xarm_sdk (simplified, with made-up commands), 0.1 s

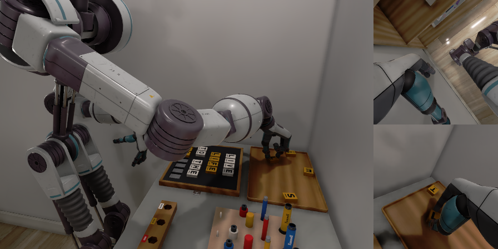R 739 200 858, -4 10 -99, 91 41 0, 12, tips 21 35 153, 23 82 155, 9 54 93. L 62 233 768, -77 10 -63, -63 -2 78, 119, tips 21 14 152, 30 -130 154, 6 -130 154. Base. Camera 603 -848 1374, -20 91 -36, 98 22 1
right.set_servo_cartesian([739.4, 199.6, 858.1, 179.9, -6.1, 114.3])
right.set_gripper_position(87)
right.move_thumb(21.4, 35.3, 153.2)
right.move_index(23.1, 81.6, 154.8)
right.move_middle(8.7, 54.3, 93.2)
left.set_servo_cartesian([61.5, 232.9, 767.7, 128.9, 4.4, -93.9])
left.set_gripper_position(850)
left.move_thumb(21.4, 13.5, 151.9)
left.move_index(29.9, -129.6, 153.6)
left.move_middle(5.8, -130.1, 154.5)
base.move(0.0, 0.0, 0.0)

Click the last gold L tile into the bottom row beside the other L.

right.set_servo_cartesian([739.3, 199.4, 857.5, 179.9, -6.1, 114.3])
right.set_gripper_position(14)
right.move_thumb(21.4, 43.3, 153.2)
right.move_index(24.1, 73.6, 154.8)
right.move_middle(8.7, 53.8, 92.7)
left.move_thumb(21.3, 13.5, 151.9)
